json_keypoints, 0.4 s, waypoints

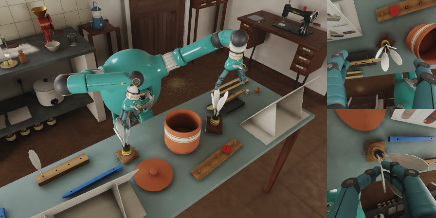R 459 -162 192, 11 -26 -96, 23 -93 28, 0, tips 0 -8 145, 12 6 146, -12 6 146. L 505 352 318, -1 0 -100, 0 -100 0, 126, tips 0 75 145, 12 -74 147, -12 -74 147. Base. Camera 1309 -354 1007, -70 31 -64, 40 92 0
{"right": {"points": [445.8, -129.8, 306.7, 456.8, -152.2, 188.9, 461.4, -170.8, 194.5], "thumb": [0.0, -8.2, 144.7], "index": [11.5, 6.1, 146.3], "middle": [-11.5, 6.3, 146.4]}, "left": {"points": [505.5, 351.1, 437.7, 504.8, 278.6, 317.4, 504.6, 424.7, 318.0], "thumb": [0.0, 75.1, 145.4], "index": [11.5, -74.1, 146.5], "middle": [-11.5, -74.1, 146.5]}, "base": [0.0, 0.0, 0.000]}

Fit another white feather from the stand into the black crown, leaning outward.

{"right": {"points": [453.0, -115.2, 292.0, 460.0, -144.8, 175.5, 464.7, -163.1, 182.2], "thumb": [0.0, 1.1, 140.5], "index": [11.5, -1.2, 143.1], "middle": [-11.5, -3.4, 141.7]}, "left": {"points": [504.7, 352.1, 437.7, 504.9, 279.0, 317.8, 504.8, 425.1, 317.7]}, "base": [0.2, 0.3, 0.000]}
